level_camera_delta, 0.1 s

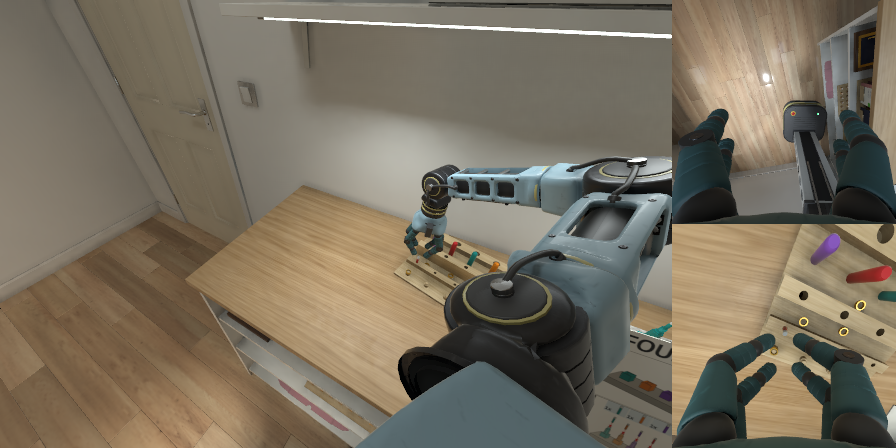R 244 539 508, 0 100 0, 94 0 -33, 17, tips 19 -16 131, 19 17 131, -19 16 131, -19 -17 131. L -476 291 80, 0 100 0, 70 0 72, 112, tips 19 66 131, 19 -66 131, -19 -66 131, -19 66 131. Base. Head -46 41. Camera 632, 0 66 75, 100 0 0

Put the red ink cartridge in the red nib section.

R498528491499501501499t500500500i500501499m500500500r500501500 L500500500 B500500500 E500500
